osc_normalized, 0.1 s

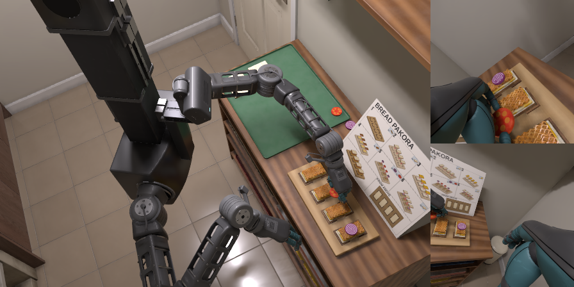R 451 -252 1135, 0 0 -100, 100 0 0, 96, tips 15 -12 123, 21 106 124, 4 106 125, -13 107 122. L 625 39 877, -1 2 -100, -57 82 2, 25, tips 16 -19 107, 16 -74 108, 6 -44 73, -10 -41 64. Base. Camera 541 -691 2404, -23 49 -84, 97 21 -14

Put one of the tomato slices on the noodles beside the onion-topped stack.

[0.000, 0.000, 0.000, 0.000, 0.000, 0.000, -1.00, 0.000, 0.000, 0.000, 0.000, 0.000, 0.000, 0.000, 0.000, 0.000, 0.000, 0.000, 0.000, 0.021, -0.077, -0.026, 0.000, 0.000, 0.000, 0.81, 0.003, -0.009, 0.000, 0.003, 0.006, -0.003, 0.000, 0.000, -0.010, 0.000, 0.000, -0.012, 0.000, 0.000, 0.000]
